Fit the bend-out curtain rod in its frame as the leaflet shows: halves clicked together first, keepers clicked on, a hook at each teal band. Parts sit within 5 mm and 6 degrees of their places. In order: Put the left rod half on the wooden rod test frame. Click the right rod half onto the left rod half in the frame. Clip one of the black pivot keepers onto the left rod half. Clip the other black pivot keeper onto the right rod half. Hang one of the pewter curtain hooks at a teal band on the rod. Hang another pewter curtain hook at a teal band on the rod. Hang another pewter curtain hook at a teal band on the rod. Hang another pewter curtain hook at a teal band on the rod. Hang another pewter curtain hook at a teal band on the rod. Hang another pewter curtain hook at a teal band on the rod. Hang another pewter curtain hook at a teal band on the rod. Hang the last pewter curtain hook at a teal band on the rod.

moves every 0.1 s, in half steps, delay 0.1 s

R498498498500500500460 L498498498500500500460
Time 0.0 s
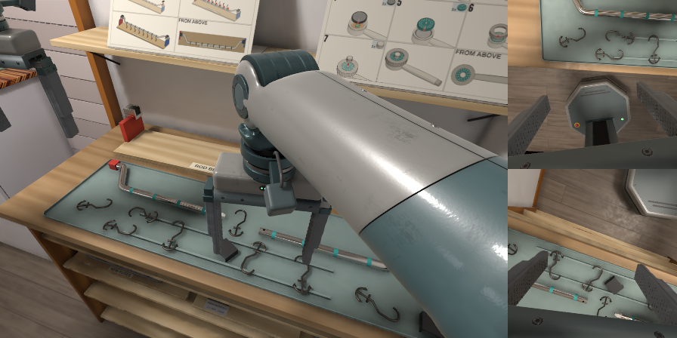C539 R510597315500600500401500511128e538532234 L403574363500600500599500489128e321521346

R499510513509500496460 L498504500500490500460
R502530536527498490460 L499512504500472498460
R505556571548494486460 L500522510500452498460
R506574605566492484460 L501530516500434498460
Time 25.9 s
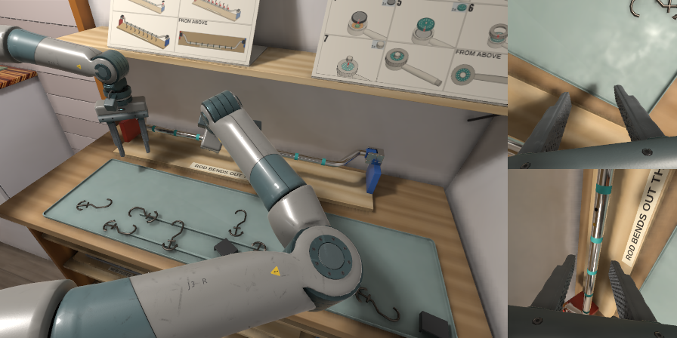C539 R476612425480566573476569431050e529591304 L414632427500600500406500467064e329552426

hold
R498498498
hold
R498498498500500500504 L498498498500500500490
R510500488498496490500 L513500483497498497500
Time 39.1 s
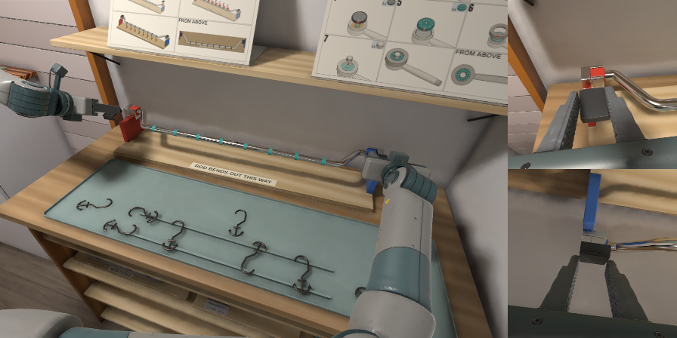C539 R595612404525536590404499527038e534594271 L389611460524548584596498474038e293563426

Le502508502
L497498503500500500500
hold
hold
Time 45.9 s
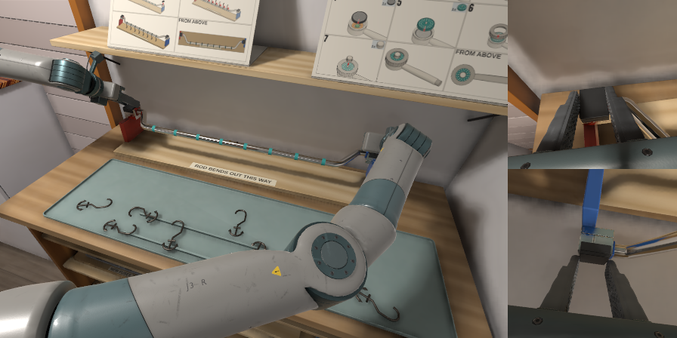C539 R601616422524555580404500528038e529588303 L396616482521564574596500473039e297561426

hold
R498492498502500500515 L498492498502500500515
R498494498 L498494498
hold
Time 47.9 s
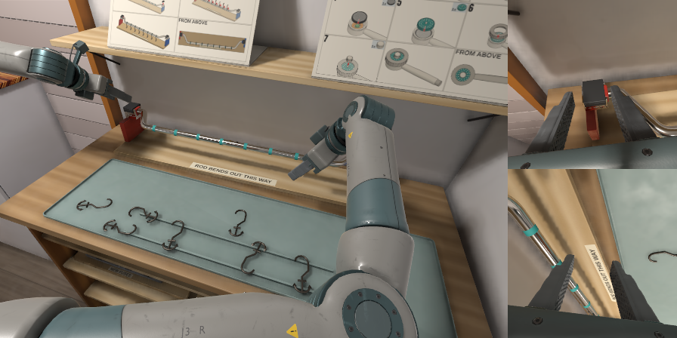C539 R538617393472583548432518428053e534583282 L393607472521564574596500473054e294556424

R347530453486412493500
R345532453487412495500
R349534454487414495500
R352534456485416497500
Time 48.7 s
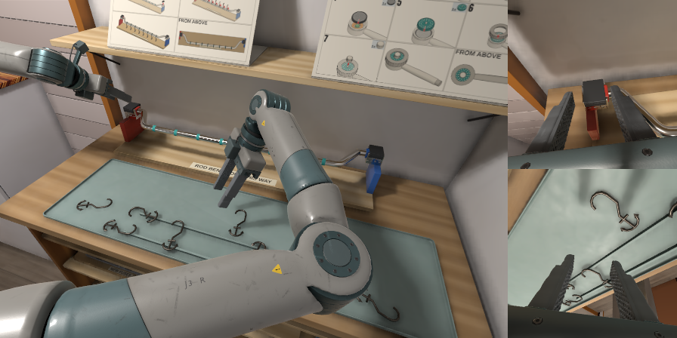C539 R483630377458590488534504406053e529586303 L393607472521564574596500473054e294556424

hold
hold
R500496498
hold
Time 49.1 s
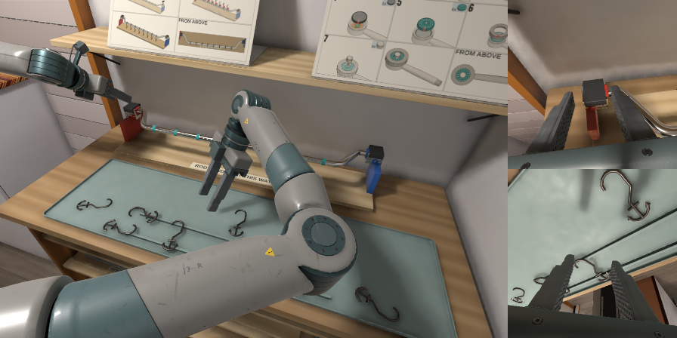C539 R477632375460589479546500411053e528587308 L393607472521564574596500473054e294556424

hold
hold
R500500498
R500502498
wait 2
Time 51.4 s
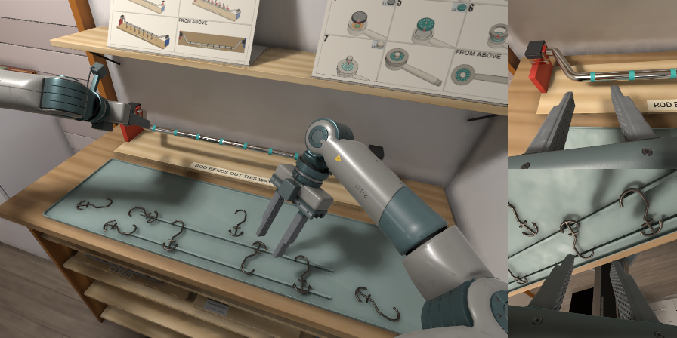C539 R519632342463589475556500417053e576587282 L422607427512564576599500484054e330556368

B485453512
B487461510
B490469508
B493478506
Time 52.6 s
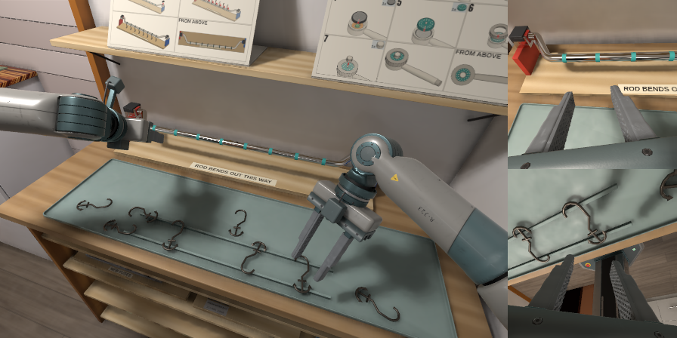C539 R536632330464589473560500420053e597587273 L435607411508564577599500489054e346556347

hold
R483502518500500500506 L520510477497508503506
R466508542 L545522454491518506500
R442516572 L576538425486530511500
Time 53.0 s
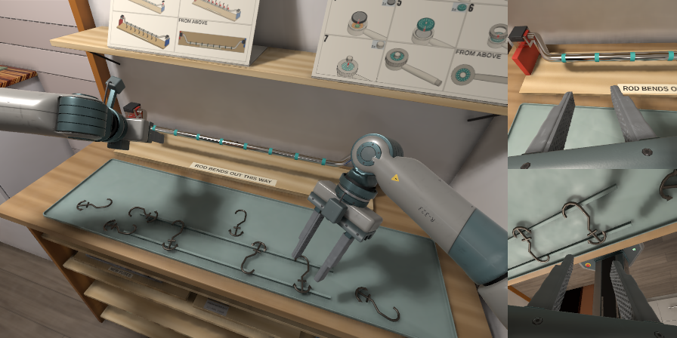C539 R536632331464589473560500420059e596587273 L436607410509564576599500488056e347556347

R426522593 L595548408483538514500
R414524606 L609556395483544514500
R411524611 L612556391482548512500e568502522
R411524613 L613556388482550510500e572506522
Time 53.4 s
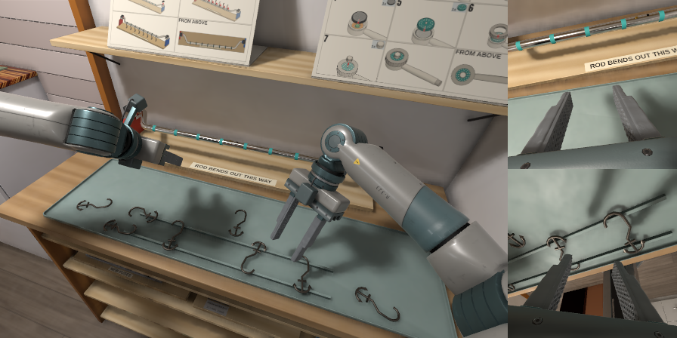C539 R524636346464589472560499420059e585589289 L452615395519572567594506467060e355556350

R411524613502500500500 L613556386484550510500e574508521
R413524610 L613558386485550507500
R418522603 L613558388487552507500
R432518586504500499500 L615556388489552504500
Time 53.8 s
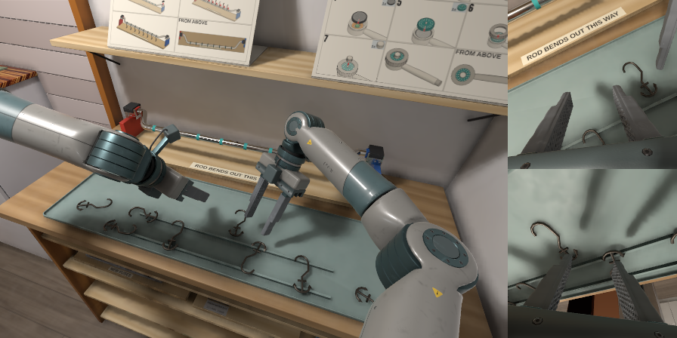C539 R508641366464589471560499420059e565589307 L473626375532580551579507440060e369557354

R448512564 L615556388488552502500
R471506535 L614554390490552500500
L607552396491550498500e582542509
R498500502 L590544412493542497500
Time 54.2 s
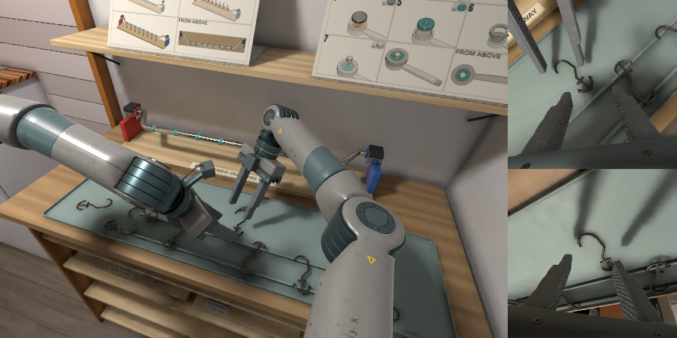C539 R498643379464589472561499421059e548589317 L494637356544584533556504417060e385563357

L568532433495530497500
L539518461498518498500
L515506483
hold
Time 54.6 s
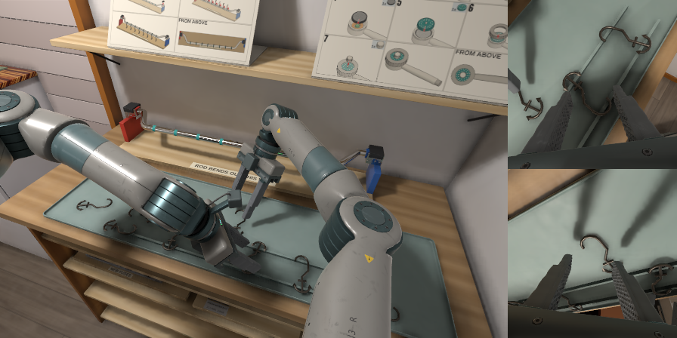C539 R498644380464589473561500420059e547589317 L508643343550584520537500407060e396568358

hold
hold
R499516496 L498512500
R499534496 L498524500
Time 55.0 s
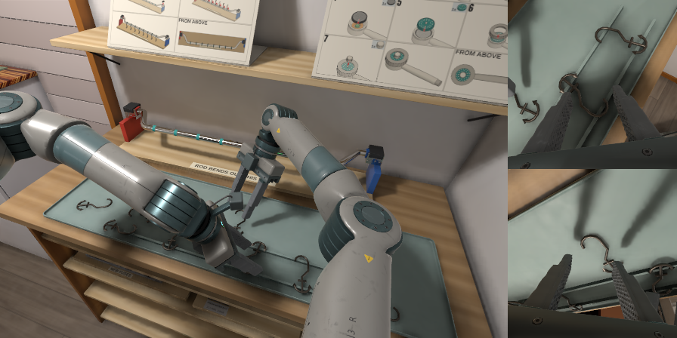C539 R497644380464589473560500420059e547589317 L508644342551584520536500407060e397568358

R499542496 L498530500
R500532498 L500524500
R500518498
R499506496500500500460 L499504496500500500460
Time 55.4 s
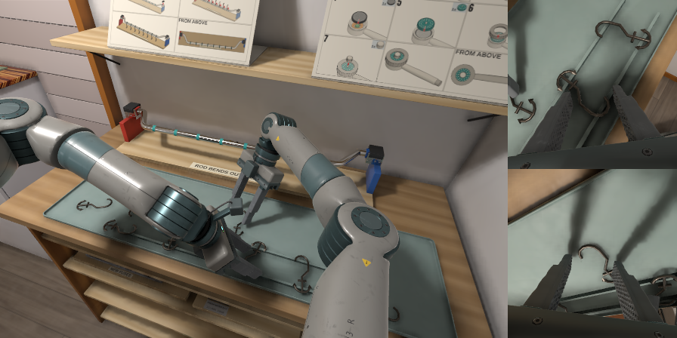C539 R498650380464589473560500420059e547592317 L508648343551584520536500407060e397572358

R500500498500500500460 L499498496500500500460
R498498498500500500460 L500498498500500500460
R498498498500500500490 L500498498500500500490
R500498498500500500490 L498494500500498498490
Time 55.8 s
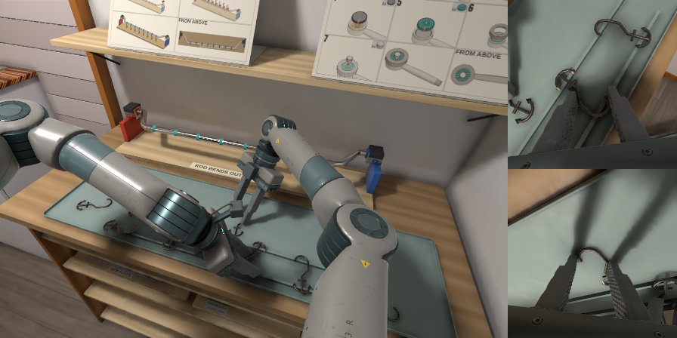C539 R498651380464589472561500420045e547593317 L508649342551584520536500407045e397572358

R499498496500500500490 L492474502497496497490
L483448506492490493500
L459424521481476486500
L435412538468458474500
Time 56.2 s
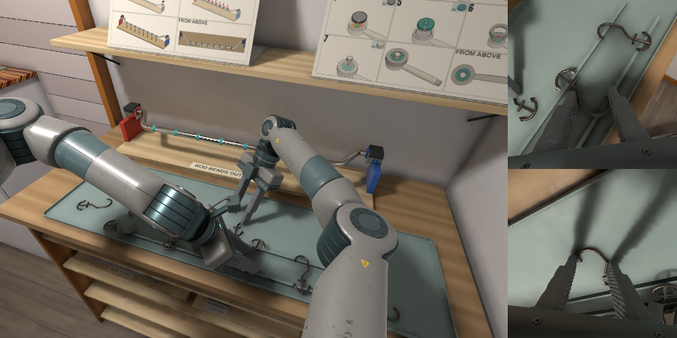C539 R497651380464589472561500420045e547593317 L507645343552583519539498408045e394571358

L419412562456446466500e349510491
L417418579451442463500e343516482
L422428594447444464500e356526475
L428436605448444466500
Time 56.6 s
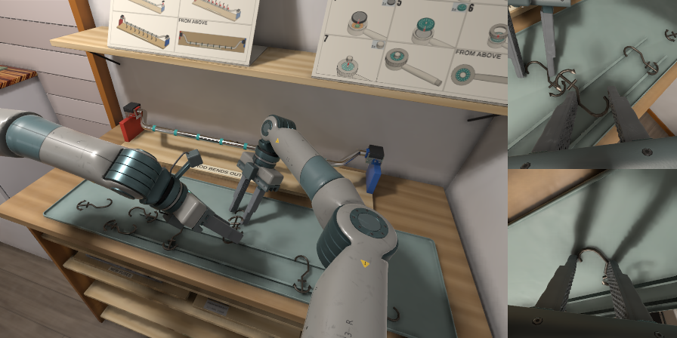C539 R497651380464589472561500420045e547593317 L494630353561578517560468427045e370571357

L435446616446446466500
R502496498 L438456623444446465500
R500472498500498500500 L440464631442448465500
R494446499502494502500 L443472635442450465500
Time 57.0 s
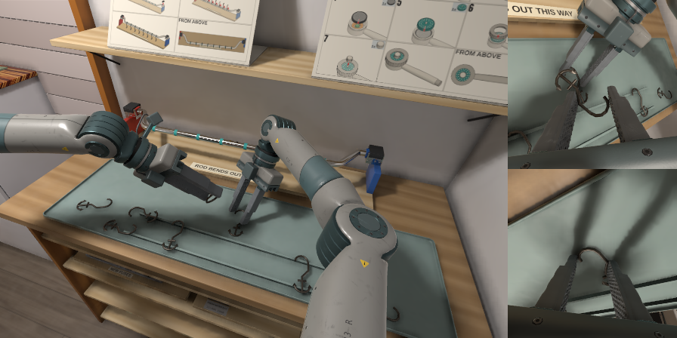C539 R497651380464589472561500420045e547593317 L482620373571569514569435467045e350577352

R468430505513472501500 L445478638440452466500
R445432510525448501500 L447484638440454466500
R429444513531428500500 L447490638437456464500e502552500
R427456513533420499500 L447496636435458465500e515548505
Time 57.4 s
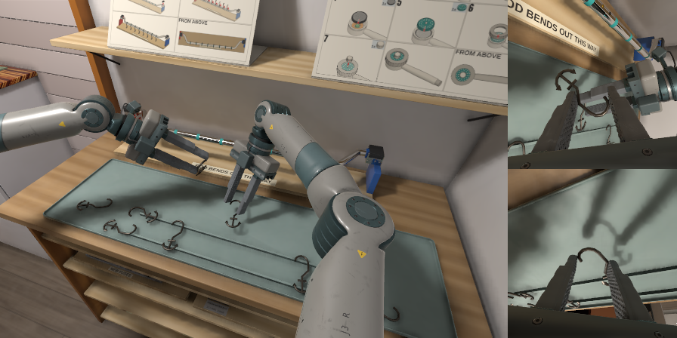C539 R493641381467591473572506431045e544587319 L472616398581558513556418515045e343586349

R433468512533416501500 L448502630435462465500
R443474510531420504500 L453504616440466468500
R464486504521446504500 L469502576459478478500
R485492499511474502500
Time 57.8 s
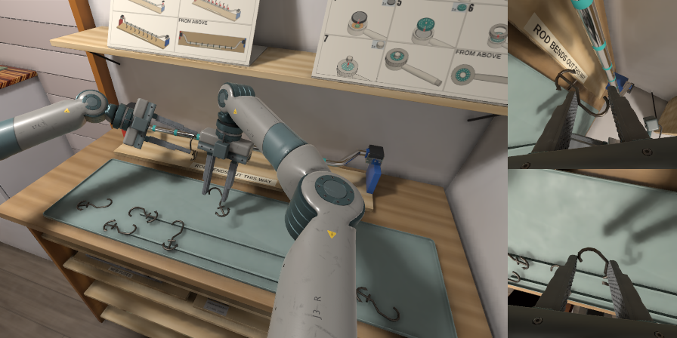C539 R481635384479595478594514470045e533580322 L463616420588546512533422554045e346594350

L501496504495496497500
hold
hold
R500498498
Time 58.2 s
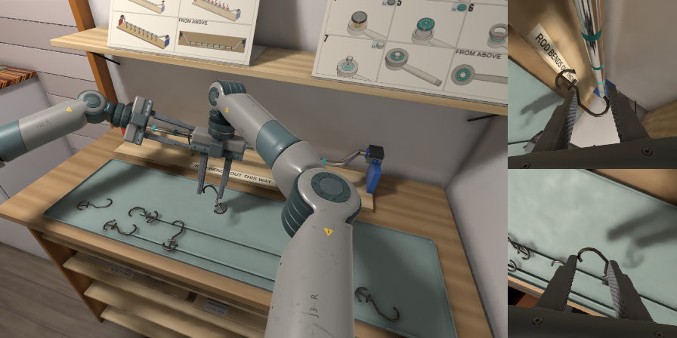C539 R478634384481596481598517489045e532580322 L460616427591540513522429566045e347596350

hold
L503498497
L505498497
hold
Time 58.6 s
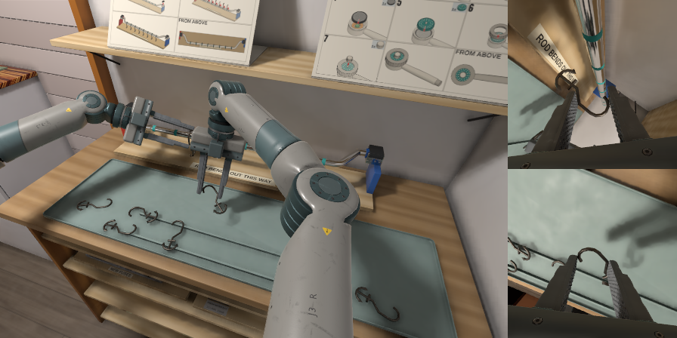C539 R478634384481596481598517489045e531580323 L460616427591540513522429566045e347596350

hold
hold
R484496501508470500500 L502508518496498499500
R468492505518440500500 L501516535493496495500
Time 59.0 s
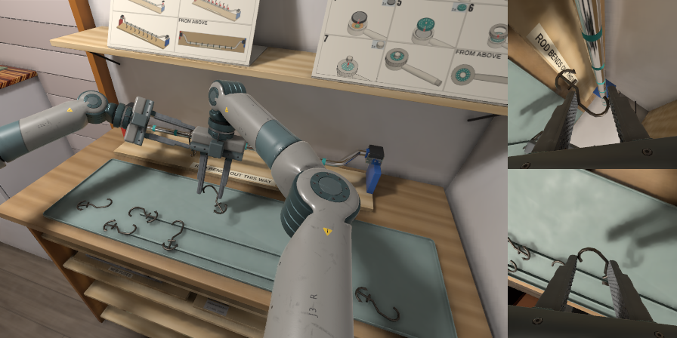C539 R478634384481596481598517489045e531580323 L460616427591540513522429566045e348596350

R455492508524418499500 L503516532
R457496507526414499500
R458498507524412499500
R460498506524414499500
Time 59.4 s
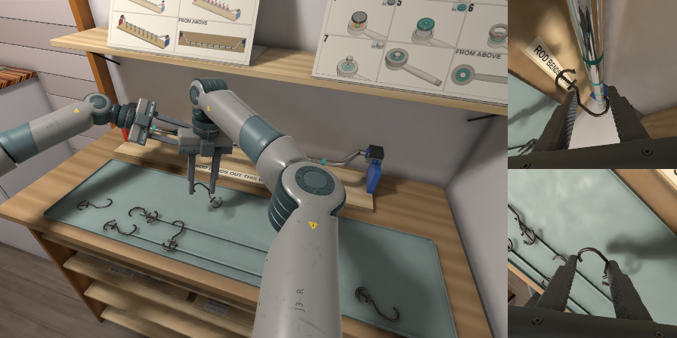C539 R471633386489598486593515533045e526578324 L460619433591539513520430569045e352599352

R463502508522414499500
R463504510522412497500 L502498498498500500500
R463506510520412496500
R465506509519412492500
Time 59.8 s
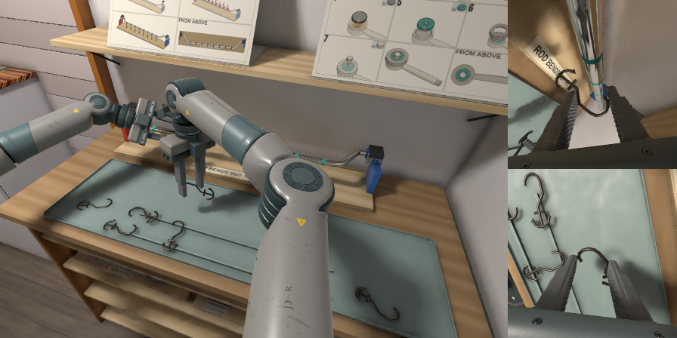C539 R464634388494600496562507578045e522577324 L460619433591539513520430569045e352598352

R465508509519412492500
R467508509518412490500
R465510509518412490500
R466510511518412488500
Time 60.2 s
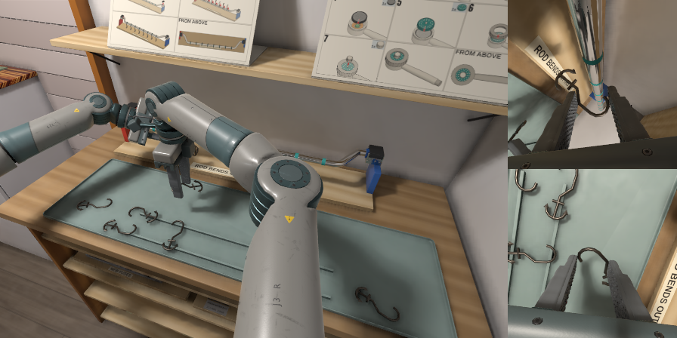C539 R458635390499600506512494599045e518576325 L460619433591539513520431570045e352598352

R466510513517414486500
R466510513517414484500
R464510514517414484500
R463510516519412482500
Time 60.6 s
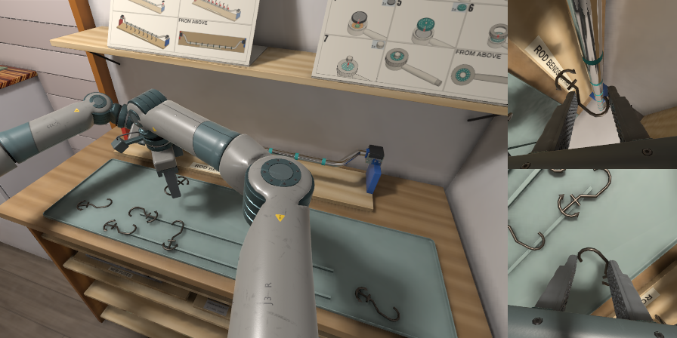C539 R451638393501599517458485589045e515576325 L460619433591539513520431570045e352598352

R461508518519414482500
R461506518520414479500
R457504521520416479500
R456504524522416477500
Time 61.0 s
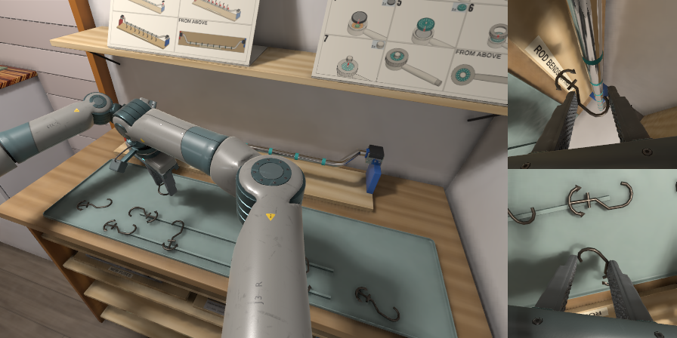C539 R445640396501596527420484558045e512576326 L460619433591539513520431570045e352598352

R452502526522416477500
R452502526522422479500
R462512522519438484500
R474524514514458489500
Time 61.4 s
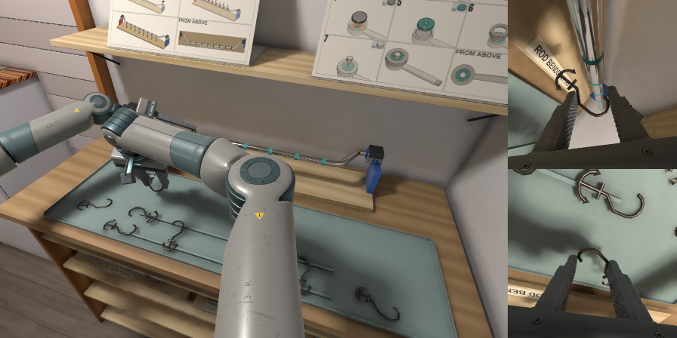C539 R435641401495592540400494502045e509576326 L460619433591539513520431570045e353598352

R487522507
R496512501504492499500
R500500498
hold
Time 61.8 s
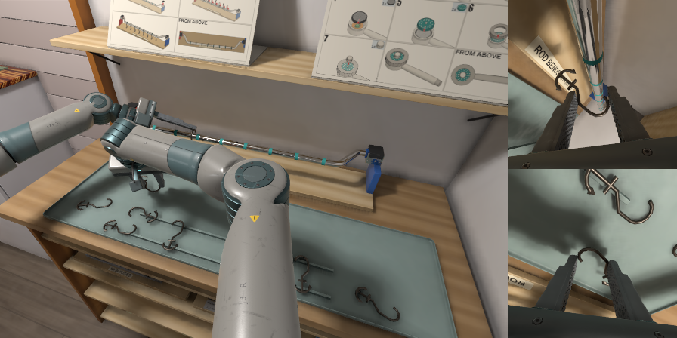C539 R432645404492589544401500483045e508579326 L460619433591539513520431570045e353598352

hold
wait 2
R503496497
hold
hold
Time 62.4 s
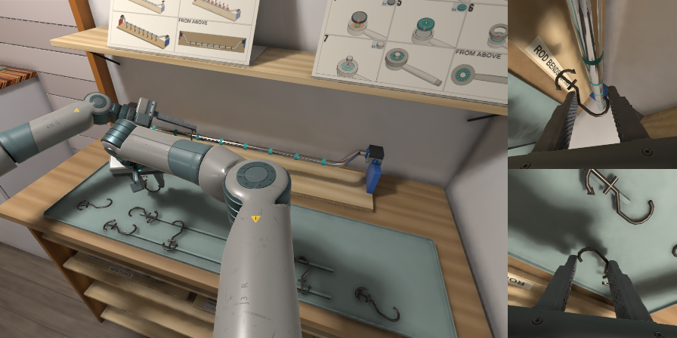C539 R432645404492589545401499483045e508579326 L460619433591539513520431570045e353598352

hold
R501512496500500498500 L504500509502500500500
R503526495 L508504521
R503534497 L512510528
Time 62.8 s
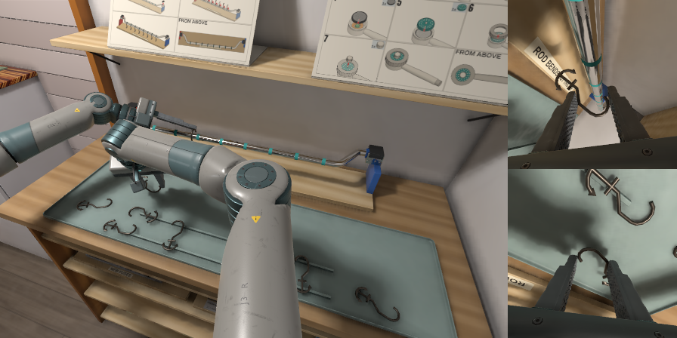C539 R432646403492589544401500483045e508579326 L460619434591539513520431569045e353598352

R504528499 L510514527
R502516498 L508516519
L505518513
L506522507
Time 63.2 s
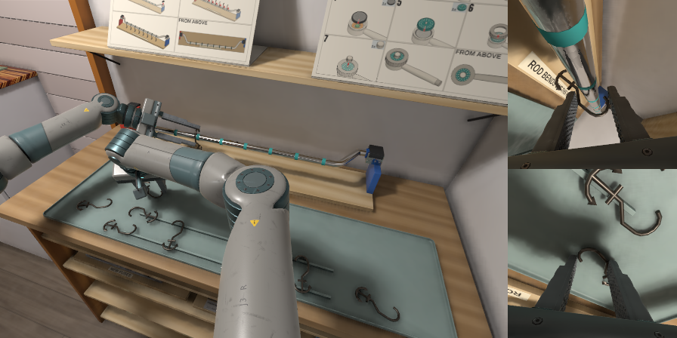C539 R432651404492589544401500483045e508582326 L462622439591539513520431569045e360600354

R502498498500500500515 L503522505
R502498498 L502516502
hold
hold
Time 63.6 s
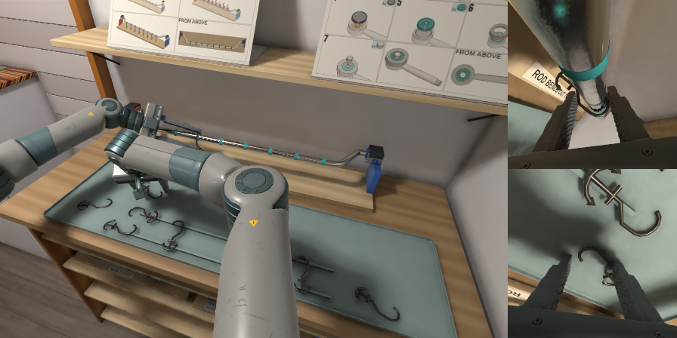C539 R432651404492589544401500483060e508582326 L462626440591539513520430569045e362602355

hold
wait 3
L501498496500500500515
hold
hold
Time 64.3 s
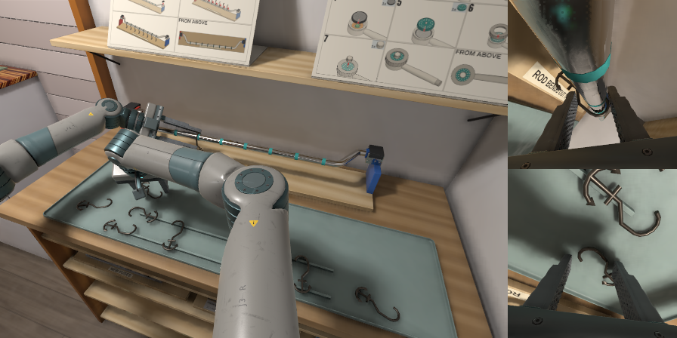C539 R432651404492589544401500483060e508582326 L462626440591539513520430569054e362602355

hold
R507484494 L492490493
R518460488500504500500 L475478487
R548442474500514498460 L451466473508502510500
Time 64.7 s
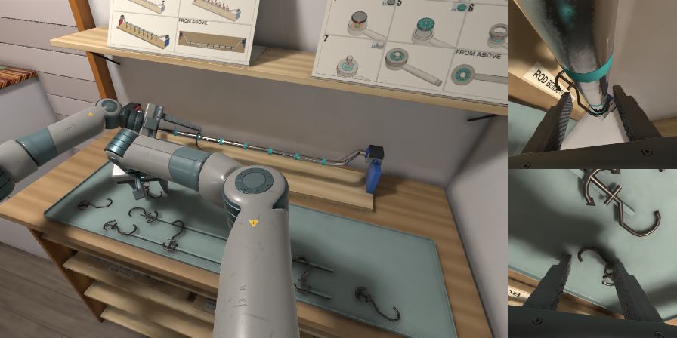C539 R432650403492589544401500483060e508582326 L462626440591539513520431569060e362602354

R585442449498528498460 L434460457518504527500
R620450432497538497474 L429468444528508545500
R639462422497542497500e606470480 L433486436537512560500e428408480
R646472416497542497500 L442508437541516569500
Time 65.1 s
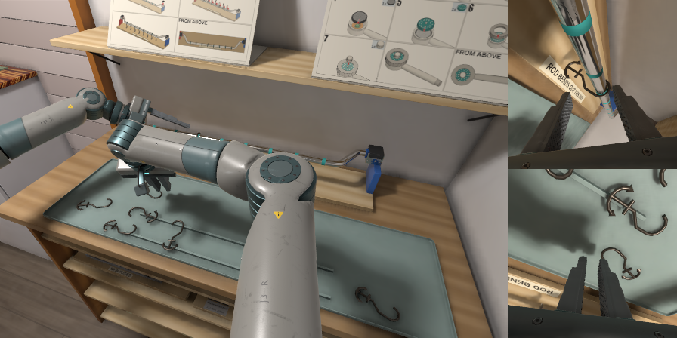C539 R445641397500590544400501497016e520574325 L451621434585550516531428562060e349594351

R648480416499542496500 L447526442542516571500
R645486414499542496500 L453540444540516571500
R645492412499542496500 L458550446538516574500
R645498410502540498500 L464556444538516574500
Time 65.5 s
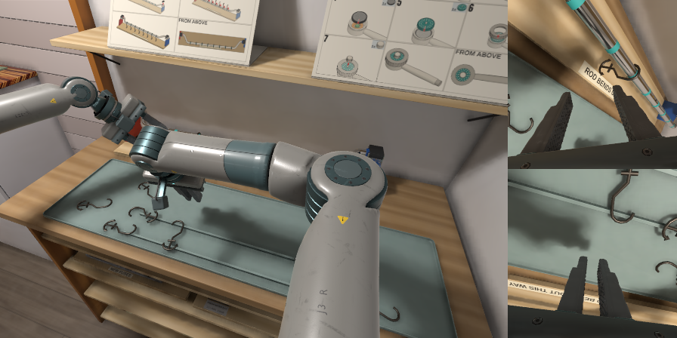C539 R471637382512589543403503522016e540569319 L442625423560576525565436540060e340579347

R645504410502538498500 L469558441537514576500
R644510408502536498500 L473560440534510575500
R642512409500536500500 L477556437532506575500e571462526
R640514407500534500500 L478550443527504568500
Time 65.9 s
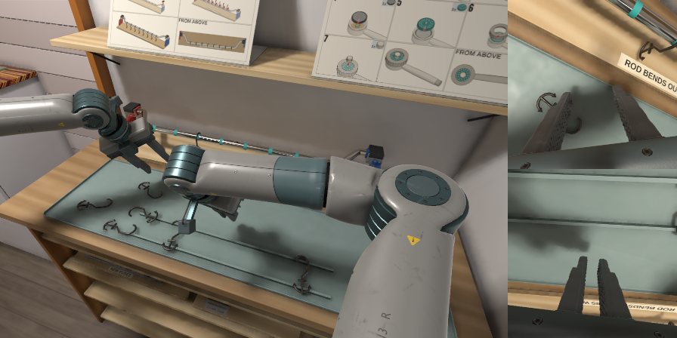C539 R496637367523588541410503544016e560568309 L436635413524588541592466521060e343570348

R640516407500534502500 L484536452522502555500
R638520407500532502500 L489522468514500536500
R634520410498530502500 L496510480506498519500
R618518420498526502500
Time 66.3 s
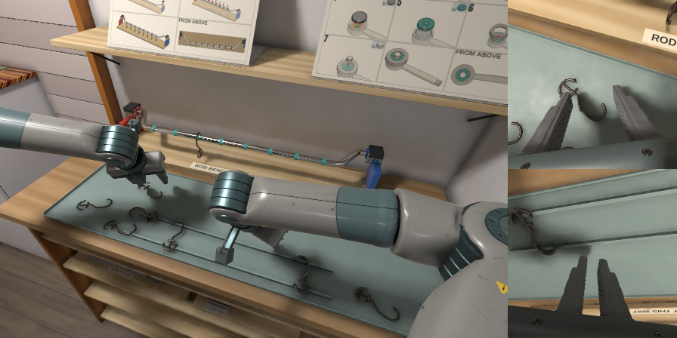C539 R521640351530588536421501562016e579570294 L432643405494584554599497516060e355566352

R595514435498522502500e565510419
R562510456
R530504477500508500500
hold
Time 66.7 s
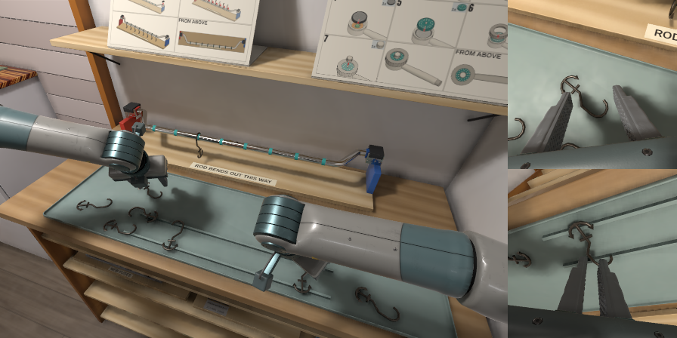C539 R540643339533589532431500572016e592572278 L432643404490584554599500517060e357566353

R500498498
hold
hold
hold
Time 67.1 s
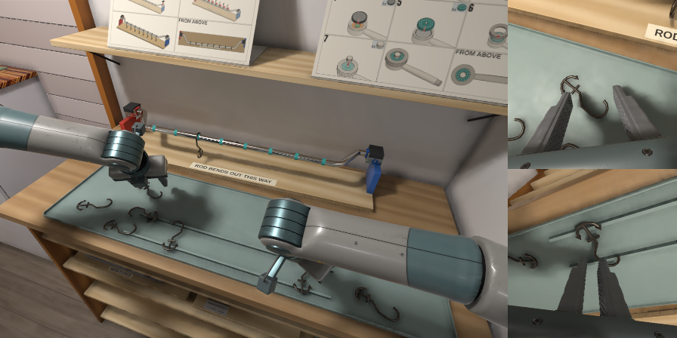C539 R541643338533589531432500573016e593573277 L432644404490584554599500517060e357566353

L498498498
R498498498 L496498499
hold
hold
hold
